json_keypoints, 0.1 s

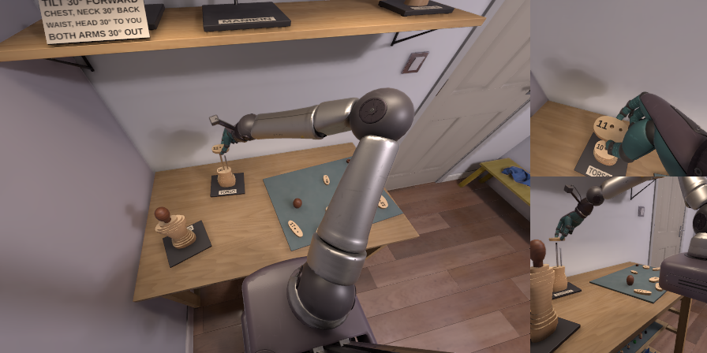R 622 182 258, 4 48 -88, 100 -9 0, 25, tips 15 20 124, 15 74 126, 6 45 63, -10 43 56, -22 42 51. Base. Camera 16 138 805, 61 -13 -79, -21 -98 0
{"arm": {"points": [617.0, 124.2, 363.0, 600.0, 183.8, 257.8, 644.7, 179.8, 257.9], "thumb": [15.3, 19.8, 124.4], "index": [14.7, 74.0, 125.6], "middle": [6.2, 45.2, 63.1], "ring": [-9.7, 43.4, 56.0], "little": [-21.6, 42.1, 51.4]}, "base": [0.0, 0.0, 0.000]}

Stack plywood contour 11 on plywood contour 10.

{"arm": {"points": [613.0, 130.0, 357.2, 602.3, 189.2, 252.2, 632.2, 186.6, 252.0], "thumb": [14.3, 27.8, 123.4], "index": [15.6, 65.6, 124.4], "middle": [6.2, 45.2, 63.0], "ring": [-10.7, 42.4, 57.0], "little": [-21.2, 42.1, 51.7]}, "base": [-0.1, -0.1, 0.000]}
